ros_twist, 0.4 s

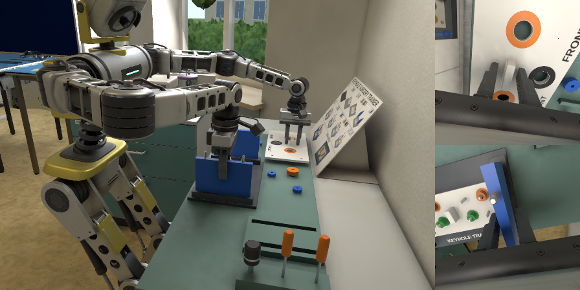R 415 -113 107, 0 0 -100, 3 -100 0, 26. L 587 314 48, 0 0 -100, -100 -4 0, 30. Base. Camera 567 -849 496, -21 90 -39, 97 24 2

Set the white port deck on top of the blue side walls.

right_twist: {linear: {x: 0.000, y: 0.000, z: 0.000}, angular: {x: 0.00, y: 0.00, z: 0.00}}
right_gripper: {position: 0.026}
left_twist: {linear: {x: 0.000, y: 0.002, z: -0.001}, angular: {x: 0.00, y: 0.00, z: -0.01}}
left_gripper: {position: 0.000}
cmd_vel: {linear: {x: 0.000, y: 0.000}, angular: {z: 0.000}}
